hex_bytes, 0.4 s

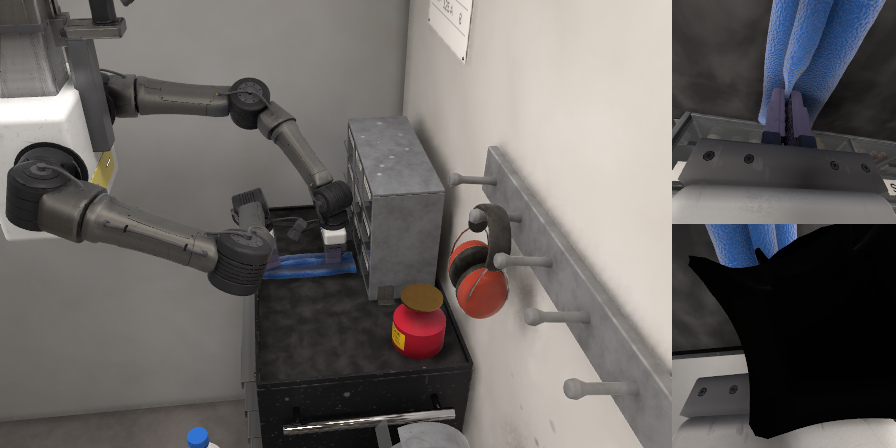R -159 936 1237, 23 97 4, 16 0 -99, 4. L -7 939 1259, 0 100 0, -16 0 99, 4. Base. Camera 983, 0 55 83, 100 0 0

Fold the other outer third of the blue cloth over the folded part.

800800800800800800B46800800800800800800B28800800800
